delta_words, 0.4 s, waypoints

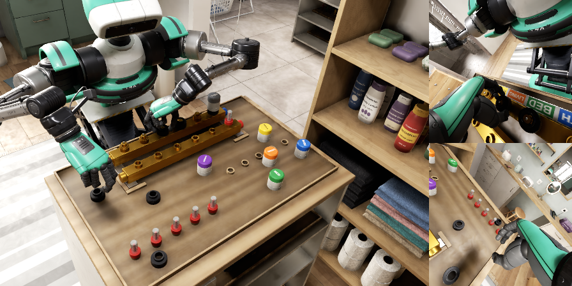R -233 685 620, 0 100 0, 84 0 -54, 28, tips 15 25 124, 24 68 125, 6 68 126, -10 40 66, -21 39 59. L -115 765 933, 0 100 0, 100 0 1, 32, tips 15 -25 124, 24 -72 126, 5 -72 125, -10 -42 56, -22 -42 51. Base. Camera 1707, 4 66 75, 100 -6 0

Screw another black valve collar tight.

R right 0 tipaway 0 close 1t500500500i500500500m500500500r500500500l500500500 L near 1 cw 49 close 14t500486497i499509498m500507498r500500500l501501500 B500500500
